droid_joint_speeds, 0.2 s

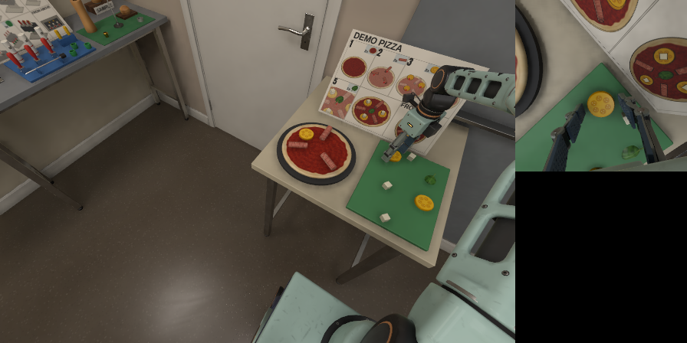R joints 10 63 32 64 -33 61 -40, 663 65 35, -1 0 -100, 89 -46 -1, 70. Torso joints 409. Base. Camera -22 175 673, 46 31 -83, 56 -83 0

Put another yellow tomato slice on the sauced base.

[0.00, 0.00, 0.00, 0.00, 0.00, 0.00, 0.00, 0.65, 0.000, 0.000, 0.000, 0.00]
